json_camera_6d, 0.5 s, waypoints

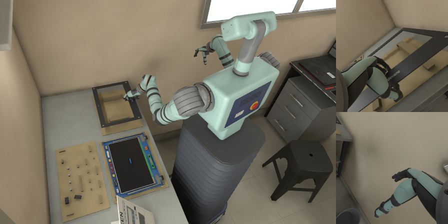R 209 -341 1627, -9 68 73, -59 -63 51, 81, tips 13 -10 103, 18 89 104, 3 90 105. L -229 -75 1568, -16 52 84, 93 -20 30, 23, tips 13 -15 90, 14 -64 91, 5 -37 53. Base. Camera 2005, 9 -67 -73
{"right": {"position": [0.209, -0.341, 1.627], "rotation": [-0.803, 0.386, -0.455, -0.590, -0.628, 0.508], "gripper": 0.081, "thumb": [0.013, -0.010, 0.103], "index": [0.018, 0.089, 0.104], "middle": [0.003, 0.090, 0.105]}, "left": {"position": [-0.229, -0.075, 1.568], "rotation": [-0.327, -0.832, 0.448, 0.932, -0.205, 0.300], "gripper": 0.023, "thumb": [0.013, -0.015, 0.090], "index": [0.014, -0.064, 0.091], "middle": [0.005, -0.037, 0.053]}, "base": [0.000, 0.000, 0.000]}

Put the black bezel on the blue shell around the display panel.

{"right": {"position": [0.132, -0.207, 1.556], "rotation": [-0.370, 0.659, -0.655, -0.923, -0.339, 0.181], "gripper": 0.081, "thumb": [0.013, -0.010, 0.103], "index": [0.018, 0.089, 0.104], "middle": [0.003, 0.090, 0.105]}, "left": {"position": [-0.180, 0.038, 1.470], "rotation": [-0.326, -0.833, 0.448, 0.929, -0.194, 0.314], "gripper": 0.008, "thumb": [0.014, -0.025, 0.088], "index": [0.015, -0.054, 0.088], "middle": [0.005, -0.037, 0.053]}, "base": [0.000, 0.000, 0.000]}
